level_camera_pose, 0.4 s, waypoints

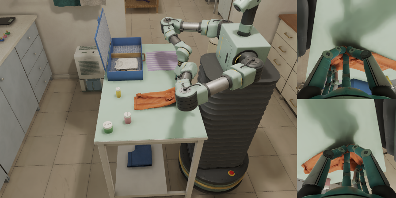R 196 959 1212, -5 99 -14, 51 -10 -85, 4, tips 0 -6 148, 9 6 148, -10 7 149. L 198 959 1093, -6 99 14, -44 10 -89, 4, tips 0 8 148, 7 -6 148, -10 -7 148. Base. Camera 1855, 0 66 75, 100 1 0
R549740553495599486551490415004t500500500i500500500m500500500 L550740523494599514456510411004t500500500i500500500m500500500 B500500500

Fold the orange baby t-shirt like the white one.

R546736553497599485551489415000t500511494i486492492m514490492 L547736523496599515456512411000t500490495i489508493m513509493
